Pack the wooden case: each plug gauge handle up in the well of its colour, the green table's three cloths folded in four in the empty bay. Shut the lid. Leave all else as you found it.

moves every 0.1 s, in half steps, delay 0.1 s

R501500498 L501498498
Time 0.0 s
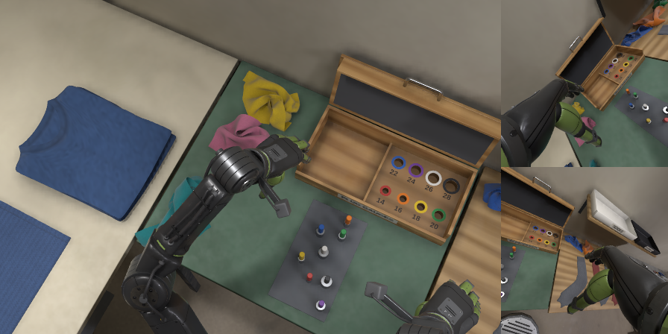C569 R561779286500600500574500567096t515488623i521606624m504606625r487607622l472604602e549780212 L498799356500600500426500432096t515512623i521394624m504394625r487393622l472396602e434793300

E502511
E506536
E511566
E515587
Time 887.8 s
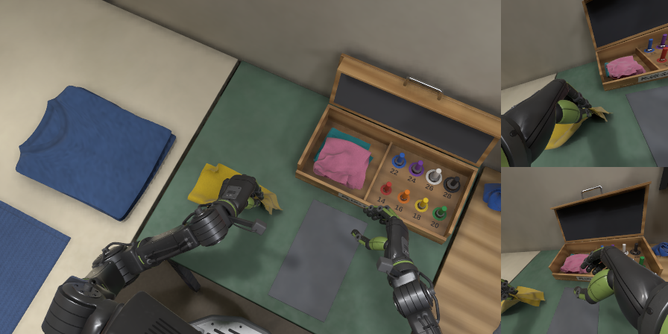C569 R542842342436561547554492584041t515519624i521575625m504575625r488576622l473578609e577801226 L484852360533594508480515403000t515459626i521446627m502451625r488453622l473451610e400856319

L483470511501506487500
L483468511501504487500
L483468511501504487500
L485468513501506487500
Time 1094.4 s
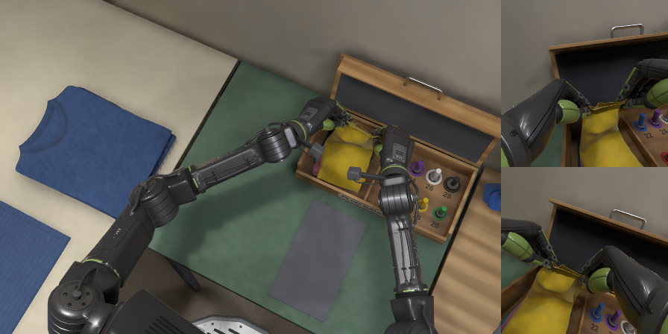C569 R554845396480582553539457581000t514542624i522551626m503548626r488547622l472549609e559820274 L538844405566574509467540414000t515456625i522444627m502452625r488453622l473451610e426823348

R499508498 L497508499
R496508498 L496508498
R495508496 L496510498
R497506495 L495510496
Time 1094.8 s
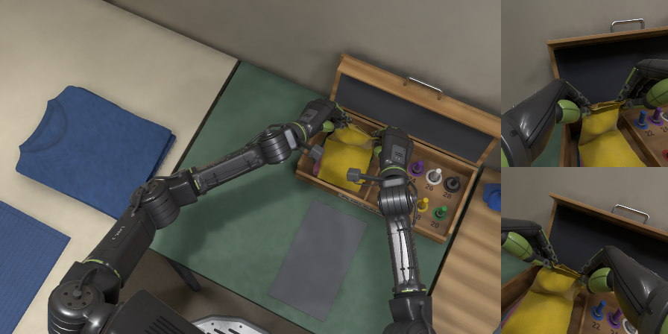C569 R554848396480582553539457581000t514542624i522551626m503548626r488547622l472549609e558821274 L538846405566574509467540414000t515456625i522444627m502452625r488453622l473451610e427824348

R497506495 L494506495
R495506493 L494506495
R494506492 L494508495
R495506489 L494508492
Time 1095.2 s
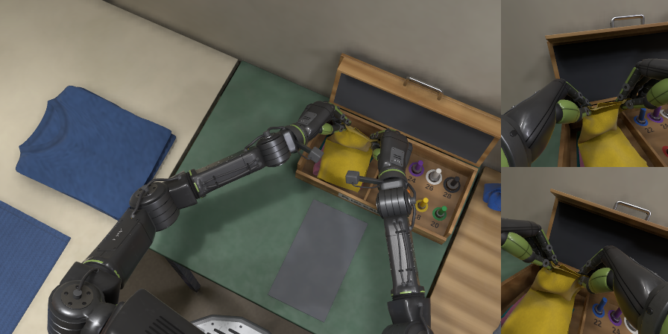C569 R553850395480582553539457581000t514542624i522551626m503548626r488547622l472549609e558822273 L537849404566574509467540414000t515456625i522444627m502452625r488453622l473451610e426826347

R495504489 L493504490
R495502489 L492504491
R495504489 L492504491
R492504488 L490504490
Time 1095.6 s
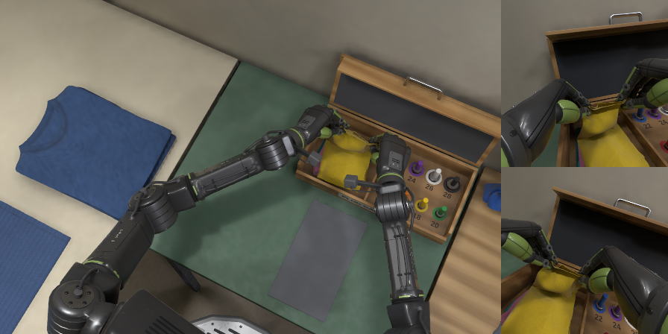C569 R553851393480582554539457581000t514542624i522551626m503548626r488547622l472549609e558824272 L536850403567574509467540414000t515456625i522444627m502452625r488453622l473451610e425828346

R492500488 L490504490
R494500487 L493502490
R494502487 L493500490
R494500487 L490500490
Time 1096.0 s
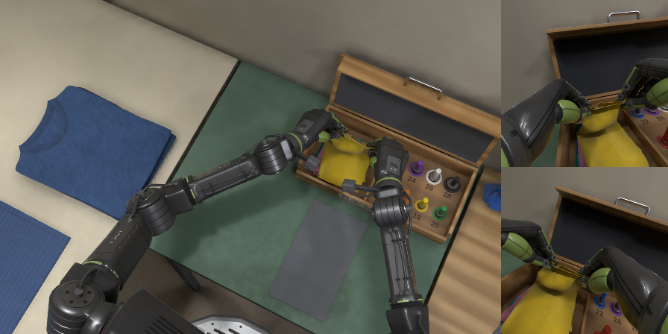C569 R551853391480582554539457581000t514542624i522551626m503548626r488547622l472549609e558825269 L535851401567574509467540414000t515456625i522444627m502452625r488453622l473451610e424830345

R494500487 L492500488
R492500488 L492502488
R493500490 L492500491
R494498492 L493500493
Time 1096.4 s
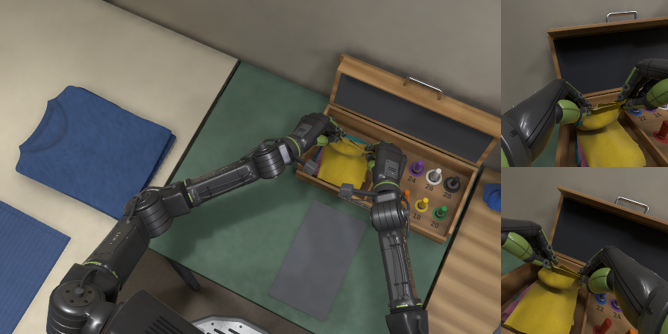C569 R550853389480582554539457581000t514542624i522551626m503548626r488547622l472549609e558827267 L534852398567574509467540414000t515456625i522444627m502452625r488453622l473451610e422832344

R494498492 L495500493
hold
hold
hold
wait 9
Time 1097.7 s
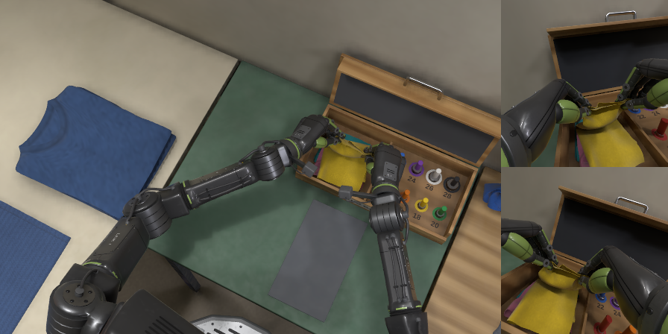C569 R550854388480582553539457581000t514542624i522551626m503548626r488547622l472549609e558828266 L534852397567574509467540414000t515456625i522444627m502452625r488453622l473451610e421832344

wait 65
R498496497 L495498496
R497498495 L494498495
R496498491 L493498493
R494498487 L492500491500498500500
R492498488 L492500488e494502502
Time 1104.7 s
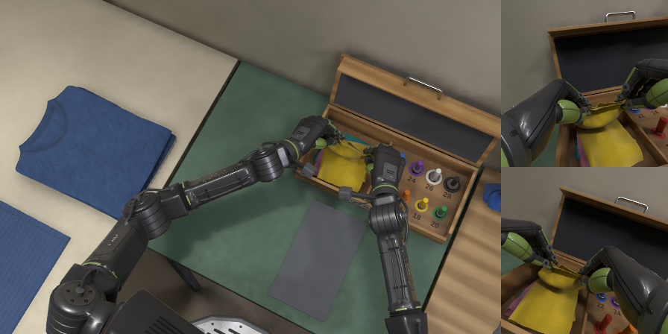C569 R550854388480582554539457581000t514542624i522551626m503548626r488547622l472549609e558828266 L533852397567574509467540414000t515456625i522444627m502452625r488453622l473451610e420833344

R493500490 L492502488
R493500490 L492500491
R492498488e505496494 L492500491
R494498487 L493500490
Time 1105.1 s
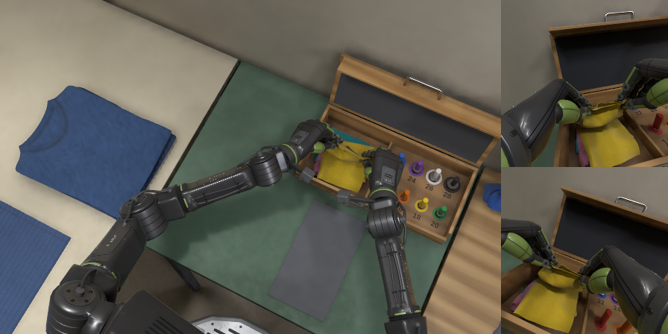C569 R548854386480582554539456581000t514542624i522551626m503548626r488547622l472549609e558829264 L532853394567574509468540414000t515456625i522444627m502452625r488453622l473451610e419834343

R494498487 L492500488
R494500487 L492500488
R494498487 L492500488
R493498490 L493500490
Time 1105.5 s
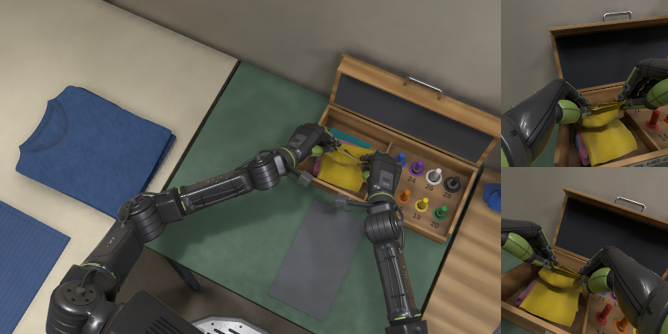C569 R547855383480582553539457581000t514542624i522551626m503548626r488547622l472549609e559830262 L531853392567574509468540414000t515456625i522444627m502452625r488453622l473451610e417836342

R493498490 L492500491
R493500490 L492498491
L494498492
R497496495
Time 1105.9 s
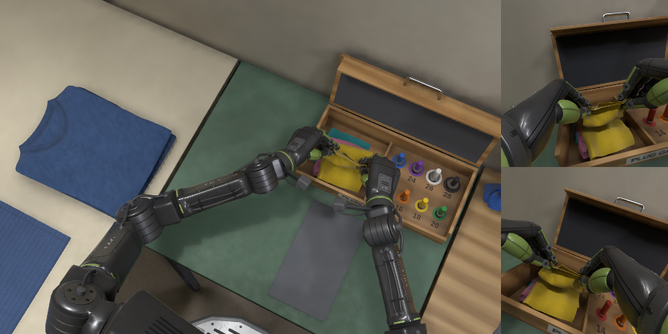C569 R546855381480582554539457581000t514542624i522551626m503548626r488547622l472549609e559830260 L530854390567574509468540414000t515456625i522444627m502452625r488453622l473451610e416837342

R498496497
hold
hold
hold
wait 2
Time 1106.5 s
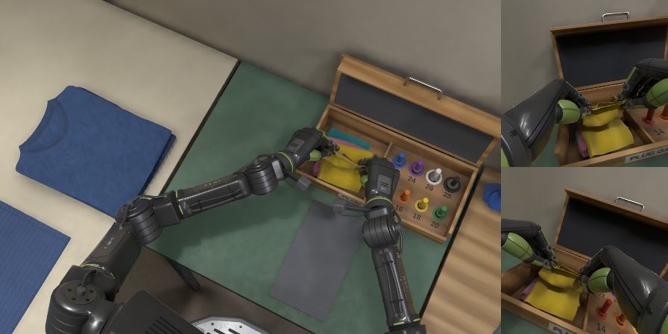C569 R546855381480582554539457581000t514542624i522551626m503548626r488547622l472549609e559831260 L530854390567574509468540414000t515456625i522444627m502452625r488453622l473451610e416837341

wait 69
L497498499502498499500
R499498498504502499500
R499498498507502500500 L497500499505496497500
R496500498509502499500 L496498501507494495500
R497498499511504498500 L497500499507494495500
